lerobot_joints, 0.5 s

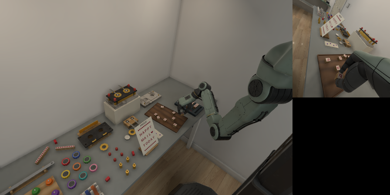R joints 35 11 99 39 -107 -78, 504 -147 85, 1 0 -100, 56 83 1, 8, tips 19 37 148, 21 75 150, 8 53 81, -13 49 72. Torso joints 755. Base. Camera 3 678 931, 59 -52 -62, -62 -78 5
{"j1.pos": 35.2, "j2.pos": 11.5, "j3.pos": 99.3, "j4.pos": 39.2, "j5.pos": -106.5, "j6.pos": -78.5, "grip.pos": 7, "thumb_x.pos": 19.3, "thumb_y.pos": 37.2, "thumb_z.pos": 148.2, "index_x.pos": 20.9, "index_y.pos": 74.9, "index_z.pos": 149.7, "middle_x.pos": 8.2, "middle_y.pos": 52.9, "middle_z.pos": 81.5, "ring_x.pos": -13.4, "ring_y.pos": 49.1, "ring_z.pos": 72.4, "t1.pos": 754.5, "forward.pos": 0.0, "left.pos": 0.0, "turn_left.pos": 0.0}

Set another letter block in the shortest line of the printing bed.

{"j1.pos": 42.0, "j2.pos": 18.9, "j3.pos": 92.2, "j4.pos": 37.0, "j5.pos": -92.7, "j6.pos": -61.3, "grip.pos": 0, "thumb_x.pos": 20.6, "thumb_y.pos": 49.8, "thumb_z.pos": 144.8, "index_x.pos": 22.7, "index_y.pos": 62.7, "index_z.pos": 146.2, "middle_x.pos": 8.2, "middle_y.pos": 53.4, "middle_z.pos": 76.1, "ring_x.pos": -13.5, "ring_y.pos": 50.9, "ring_z.pos": 67.9, "t1.pos": 754.5, "forward.pos": 0.0, "left.pos": 0.0, "turn_left.pos": 0.0}
